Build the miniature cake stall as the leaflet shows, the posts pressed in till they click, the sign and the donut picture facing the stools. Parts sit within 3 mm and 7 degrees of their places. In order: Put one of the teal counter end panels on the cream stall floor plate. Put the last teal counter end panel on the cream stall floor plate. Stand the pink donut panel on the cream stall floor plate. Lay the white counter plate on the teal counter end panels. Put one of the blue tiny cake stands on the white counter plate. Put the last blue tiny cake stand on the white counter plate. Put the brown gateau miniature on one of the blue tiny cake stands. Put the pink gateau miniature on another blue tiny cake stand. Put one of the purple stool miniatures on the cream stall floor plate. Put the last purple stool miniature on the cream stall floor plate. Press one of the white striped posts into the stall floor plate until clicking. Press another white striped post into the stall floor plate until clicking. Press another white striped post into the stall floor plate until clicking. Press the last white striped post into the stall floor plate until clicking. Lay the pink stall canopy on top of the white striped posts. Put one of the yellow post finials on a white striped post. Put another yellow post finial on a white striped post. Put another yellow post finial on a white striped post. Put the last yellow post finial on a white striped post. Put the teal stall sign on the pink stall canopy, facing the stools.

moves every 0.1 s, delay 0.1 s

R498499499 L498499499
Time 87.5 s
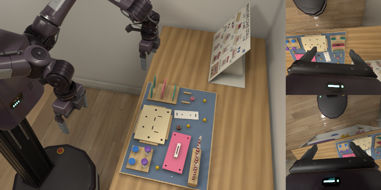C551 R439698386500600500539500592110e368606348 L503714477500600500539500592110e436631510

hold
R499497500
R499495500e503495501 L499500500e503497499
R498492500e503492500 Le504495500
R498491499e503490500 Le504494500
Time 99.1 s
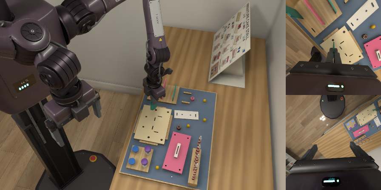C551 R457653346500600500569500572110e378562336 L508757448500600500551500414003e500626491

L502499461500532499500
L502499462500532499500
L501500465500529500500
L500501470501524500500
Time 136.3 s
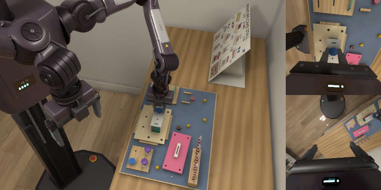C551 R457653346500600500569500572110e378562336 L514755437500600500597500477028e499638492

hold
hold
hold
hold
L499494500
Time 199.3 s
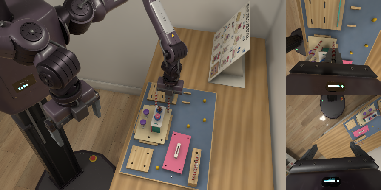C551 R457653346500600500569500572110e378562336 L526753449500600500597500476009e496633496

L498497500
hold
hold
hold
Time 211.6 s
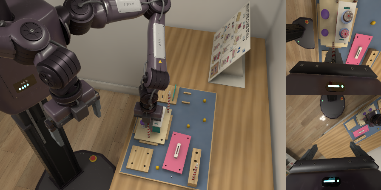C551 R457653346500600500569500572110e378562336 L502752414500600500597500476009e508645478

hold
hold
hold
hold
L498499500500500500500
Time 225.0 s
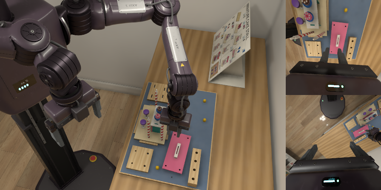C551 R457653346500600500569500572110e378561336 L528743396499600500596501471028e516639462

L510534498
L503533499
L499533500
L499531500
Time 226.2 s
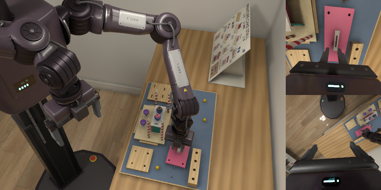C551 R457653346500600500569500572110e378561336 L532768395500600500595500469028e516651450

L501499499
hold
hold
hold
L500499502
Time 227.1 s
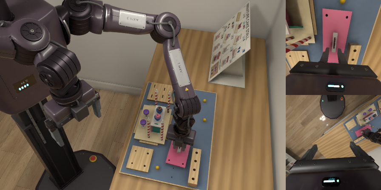C551 R457653346500600500569500572110e378562336 L535769397500600500595500469028e516651450

hold
hold
L498504500
L498510500
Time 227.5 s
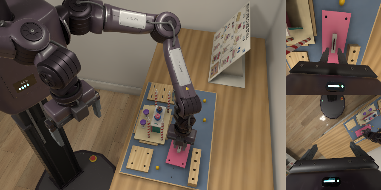C551 R457653346500600500569500572110e378562336 L535769397500600500595500469028e516651451

L499510500499499500500
L499506500
L499503500500500499500
hold
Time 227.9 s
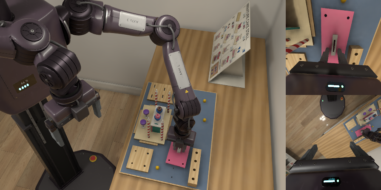C551 R457653346500600500569500572110e378562336 L535773397500600500595500470028e515653450

hold
L498498500500500500472
hold
L499499500
hold
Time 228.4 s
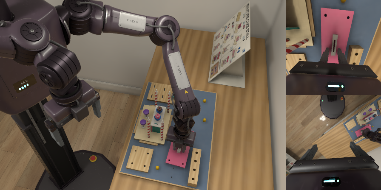C551 R457653346500600500569500572110e378562336 L535773397500600500595500470024e515653449

hold
hold
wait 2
L498492500
L498483500e503490503
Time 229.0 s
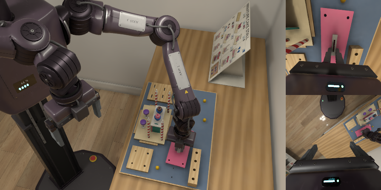C551 R457653346500600500569500572110e378562336 L535773397500600500595500470013e515653449

L499472500e504483506
L499464501e503482510
L499461500
L498461500
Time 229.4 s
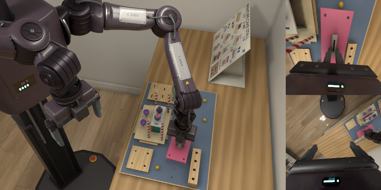C551 R457653346500600500569500572110e378562336 L535760397501600500595499470013e516647453

L498461500
L499461501
L498461503
L497462507
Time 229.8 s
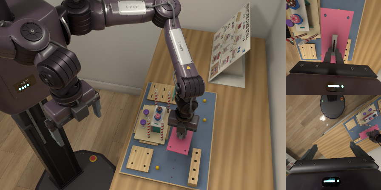C551 R457653346500600500569500572110e378562336 L535743397501600500595499470013e516640460

L494463517500499500500
L490466527500498500500
L484476536500498500500
L479488540500498500500
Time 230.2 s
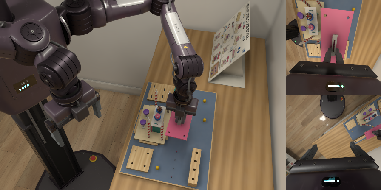C551 R457653346500600500569500572110e378562336 L532728406501600499596499472013e513635471

L473496539501497501500
L468499534501497501500
L467501526500498500500
L470503519
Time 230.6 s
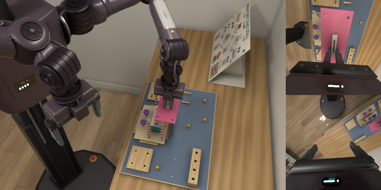C551 R457653346500600500569500572110e378562336 L520726422501600500597499475013e503634488

L478507512500499500500
L488511506
L494512503
L498509500
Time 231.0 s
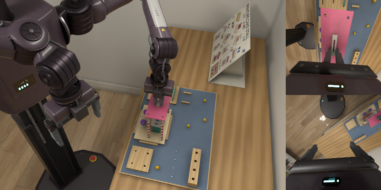C551 R457653346500600500569500572110e378562336 L512730427501600499597499477013e498633494

L499504500
hold
L498499500
L498499500
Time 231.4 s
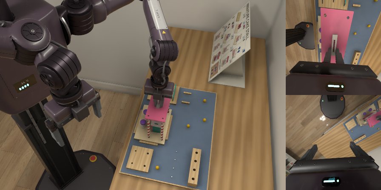C551 R457653346500600500569500572110e378562336 L512732427501600499597499476013e498634493

hold
L499501500
L499502499
L499503500
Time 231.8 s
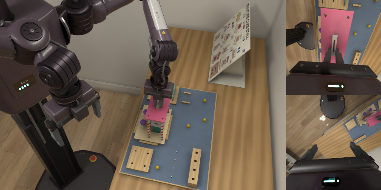C551 R457653346500600500569500572110e378562336 L512733427501600499597499476013e499634493

L498503500
L498503500
L498504500
hold
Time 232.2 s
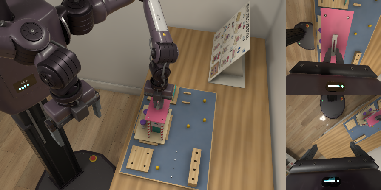C551 R457653346500600500569500572110e378562336 L512735427501600499597499477013e499634493

hold
hold
L498502500
L498504500
L499504500
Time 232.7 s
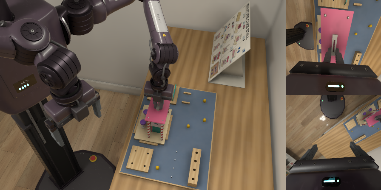C551 R457653346500600500569500572110e378562336 L512736427501600499597499477013e499634492

L499503500501500500512
hold
L498500500500500500500
hold
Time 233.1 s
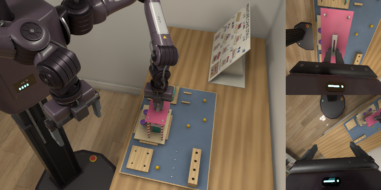C551 R457653346500600500569500572110e378562336 L513737427501600500597499477013e500634491

hold
hold
hold
hold
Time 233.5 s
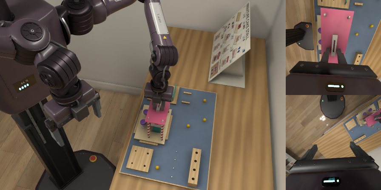C551 R457653346500600500569500572110e378562336 L512738427500600500597500477025e500634491

L498493500
L499488500
L500486500
L501486500
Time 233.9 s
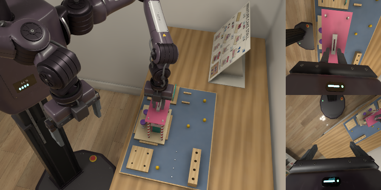C551 R457653346500600500569500572110e378562336 L512735427500600500597500477025e500634492

L508488500
L518491501
L530495502
L539499503
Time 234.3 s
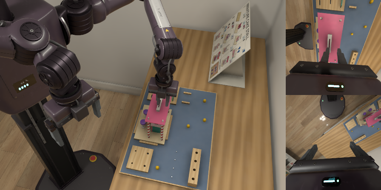C551 R457653346500600500569500572110e378562336 L518730427500600500597500477025e499633493

L544506503
L544514503
L541523503e517503478
L536531503e517504475
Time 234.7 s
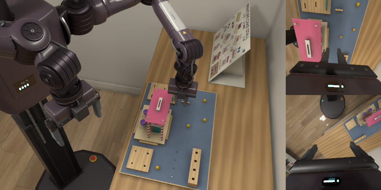C551 R457653346500600500569500572110e378562336 L538735428500600500597500477025e503635488

L525535501e516507474
L513537501
L505536501
L500536501
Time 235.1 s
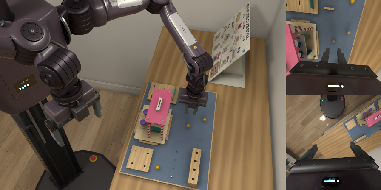C551 R457653346500600500569500572110e378561336 L548753429500600500597500477025e510639476

L498536501
L498535500
L498526499
L499516500
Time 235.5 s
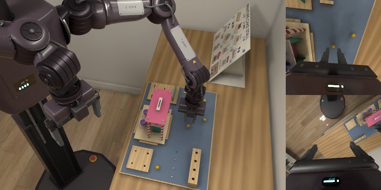C551 R457653346500600500569500572110e378561336 L548767429500600500597500477025e512644470

L499507500
hold
hold
hold
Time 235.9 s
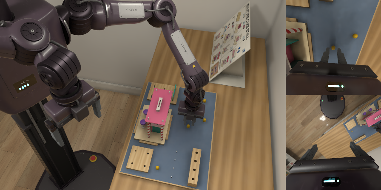C551 R457653346500600500569500572110e378561336 L548770429500600500597500477025e512646468

hold
hold
L499507501
L498515501
L497515500
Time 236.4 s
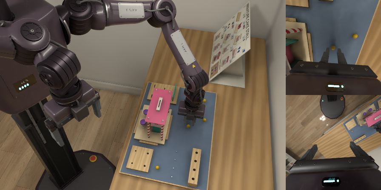C551 R457653346500600500569500572110e378561336 L549771429501600500597499477025e513647467

L499510500
L499505500
hold
hold
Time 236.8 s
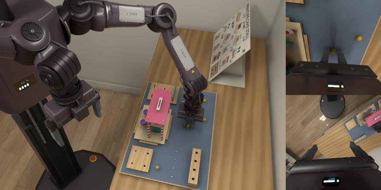C551 R457653346500600500569500572110e378561336 L548777429500600500597500477025e513650465

L499498501500500500475
hold
L499499500
hold
hold
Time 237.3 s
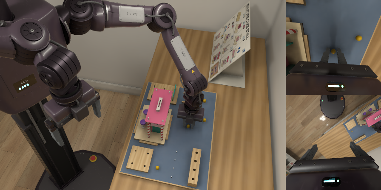C551 R457653346500600500569500572110e378561336 L548776429500600500597500477024e513650465

hold
hold
hold
L498492500
L498485500
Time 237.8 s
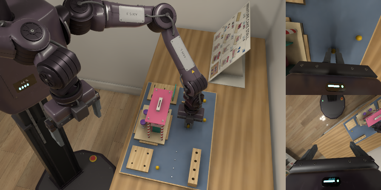C551 R457653346500600500569500572110e378562336 L548775429500600500597500477014e513650465

L499475500
L498467500
L498463500
L498464500e497483513
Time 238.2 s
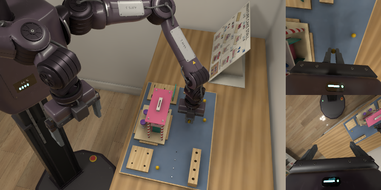C551 R457653346500600500569500572110e378561336 L548765429501600500597499477014e512645470

L499464500e498484510
L498463501
L492464506
L486464511
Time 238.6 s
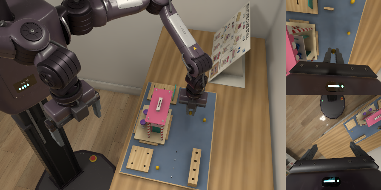C551 R457653346500600500569500572110e378562336 L547747430501600500597499477014e508637480

L479464517
L474466523
L469473526
L467482527
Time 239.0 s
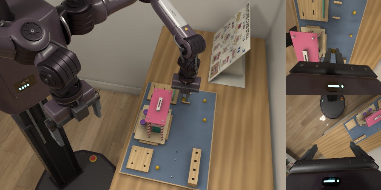C551 R457653346500600500569500572110e378562336 L537733440501600500597499477014e497633495

L470491525
L475499521
L484504513
L491505507
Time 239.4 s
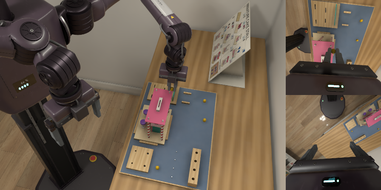C551 R457653346500600500569500572110e378562336 L527731448500600500597500477014e488632503

L495504503
L497503501
hold
hold
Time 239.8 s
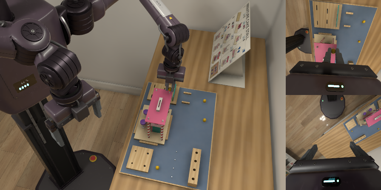C551 R457653346500600500569500572110e378562336 L526733449500600500597500477014e487632504

hold
L499501500
L499503500
L499504500
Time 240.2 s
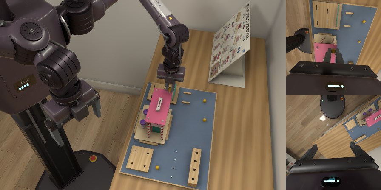C551 R457653346500600500569500572110e378562336 L526734449500600500597500477014e487632503

L499503500
L498503500
L498503500
hold
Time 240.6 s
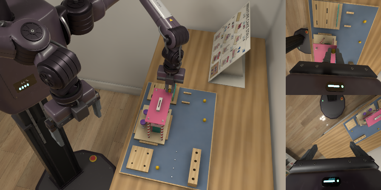C551 R457653346500600500569500572110e378562336 L526736449500600500597500477014e488632503

hold
hold
L499501500
L499503500
L498503500
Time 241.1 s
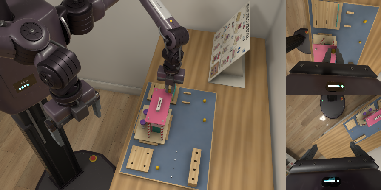C551 R457653346500600500569500572110e378562336 L526737449500600500597500477014e488632503

L498502500500500500512
hold
L499500500
hold
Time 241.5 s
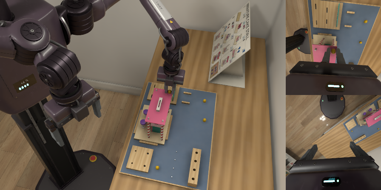C551 R457653346500600500569500572110e378562336 L526738449500600500597500477025e488632502

hold
hold
L498492500
L498486500
L498483500
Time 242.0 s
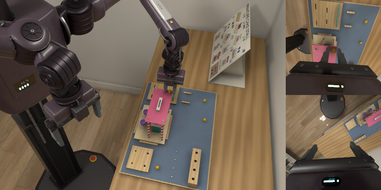C551 R457653346500600500569500572110e378562336 L526737449500600500597500477026e488632503

L500483500
L506486498
L513490495
L524495492
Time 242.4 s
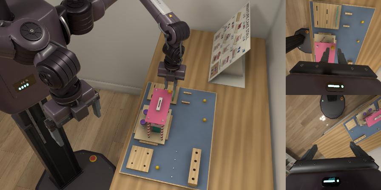C551 R457653346500600500569500572110e378562336 L528730449500600500597500477026e488632503

L534500490
L539512489
L541522489
L540528489
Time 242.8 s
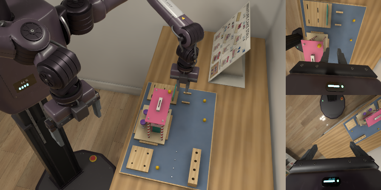C551 R457653346500600500569500572110e378562336 L541731445500600500597500477026e496633496

L539531489e529508461
L538532489e526509457
L536532489
L527536492
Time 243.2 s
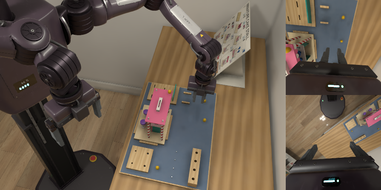C551 R457653346500600500569500572110e378562336 L559745440499600500597500477026e509637479

L518536495
L508536499
L501534501
L498526501
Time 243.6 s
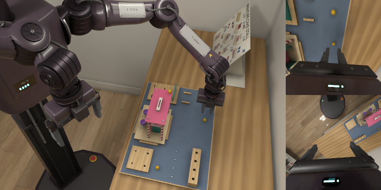C551 R457653346500600500569500572110e377562336 L569761437499600500597501477026e514646463

L498516500
L499507500
L499501500
hold
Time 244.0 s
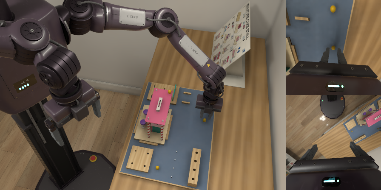C551 R457653346500600500569500572110e377562336 L569770437500600500597500477026e514651458

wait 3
L498498500
hold
L498498500
hold
hold
L498507500
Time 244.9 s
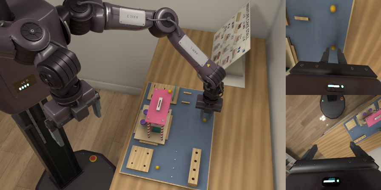C551 R457653346500600500569500572110e378562336 L569770437500600500597500477026e514651459

L498515500
L498515500
L498510500
L498504501
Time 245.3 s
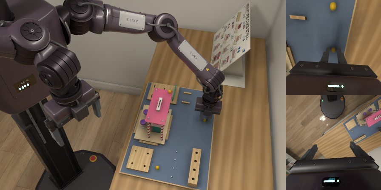C551 R457653346500600500569500572110e378562336 L568775437500600500597500477026e514655455

hold
hold
L498498500500500499474
hold
